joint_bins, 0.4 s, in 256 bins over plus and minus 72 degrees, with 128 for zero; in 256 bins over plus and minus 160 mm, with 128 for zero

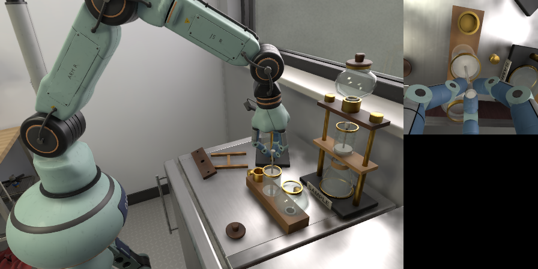R joints 21 31 90 7 50 -6, 535 -192 182, 12 2 -99, 94 -33 10, 8, tips 0 -13 146, 10 6 146, -10 6 147. Torso joints 314. Base. Camera 197 -715 589, 23 85 -48, 94 -32 -11

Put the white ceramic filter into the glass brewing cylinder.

128 134 131 129 119 127 0 128 128 128 128 128 128 128 128 128 128 128 128 128
